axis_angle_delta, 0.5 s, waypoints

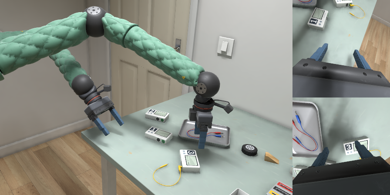R 644 -866 74, 0 0 -100, -78 -62 0, 83. L 502 -566 59, 10 -73 -68, -99 -14 0, 82. Camera -114 -1221 592, 71 57 -41, 64 -77 3

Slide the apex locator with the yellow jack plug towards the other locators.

right position: -6.6 -0.4 -1.5; rotation: 0.55 0.65 0.52 0.5; gripper: 11.0
left position: 0.0 0.0 0.0
